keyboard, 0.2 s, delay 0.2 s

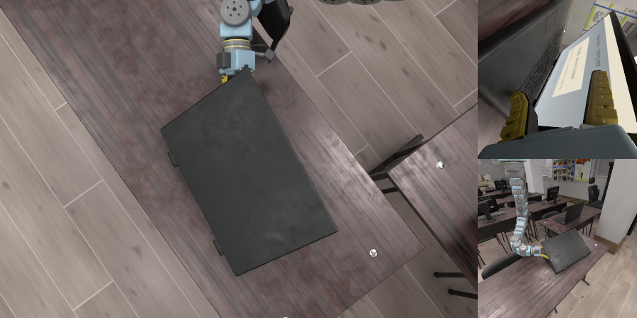R 5 997 240, 1 18 -98, 54 -83 -15, 91. Base. Camera 1076, 1 99 12, 100 -1 0

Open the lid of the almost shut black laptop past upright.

> a11 r1 i1 e1 l8
